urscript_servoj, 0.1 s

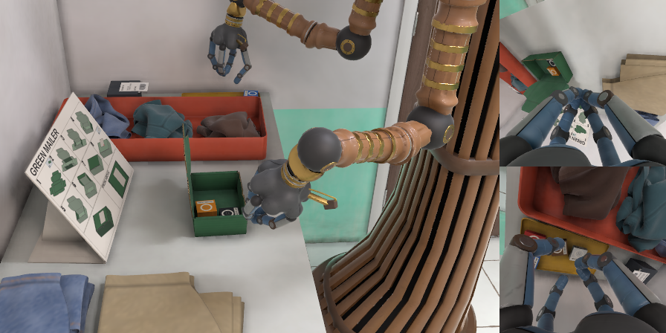R joints 14 5 20 103 7 -98 -9, 557 -490 154, 23 4 -97, 90 -40 19, 43, tips 0 -60 179, 0 -8 169, -7 3 170, -60 0 179. L joints 14 -2 25 111 36 -105 -84, 517 398 198, 36 -43 -83, -45 70 -55, 0, tips 0 7 179, 11 -1 181, 3 -12 181, -7 -4 179. Torso joints 589. Base. Camera 628 1433 976, -8 -84 -53, -100 8 2
servoj([0.2473, 0.0913, 0.3410, 1.7934, 0.1299, -1.7057, -0.1517]) # right
rq_move(199) # right
set_thumb([0.000, -0.060, 0.179]) # right
set_index([0.000, -0.008, 0.169]) # right
set_middle([-0.007, 0.003, 0.170]) # right
set_ring([-0.060, 0.000, 0.179]) # right
servoj([0.2499, -0.0318, 0.4336, 1.9329, 0.6304, -1.8305, -1.4656]) # left
rq_move(255) # left
set_thumb([0.000, 0.007, 0.179]) # left
set_index([0.011, -0.001, 0.181]) # left
set_middle([0.003, -0.012, 0.181]) # left
set_ring([-0.007, -0.004, 0.179]) # left
set_torso([0.589])
set_base([0.000, 0.000, 0.0000])

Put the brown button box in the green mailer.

servoj([0.2711, 0.1190, 0.3499, 1.6447, 0.0823, -1.6103, -0.2140]) # right
rq_move(219) # right
set_index([-0.010, 0.000, 0.161]) # right
set_middle([0.001, -0.009, 0.161]) # right
set_ring([-0.060, -0.001, 0.179]) # right
set_thumb([0.000, -0.020, 0.160]) # left
set_index([-0.031, 0.000, 0.149]) # left
set_middle([0.000, 0.029, 0.149]) # left
set_ring([0.030, 0.000, 0.150]) # left
set_base([0.000, 0.000, -0.0002])
